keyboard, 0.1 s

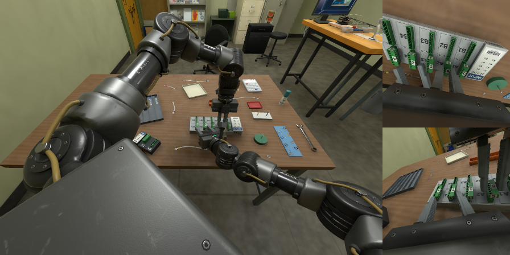R 59 508 446, -33 32 89, 95 12 30, 49. L 148 496 472, -2 97 -26, 100 1 -4, 14. Camera 550, 0 74 67, 100 0 0

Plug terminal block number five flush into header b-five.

L> r1 x14
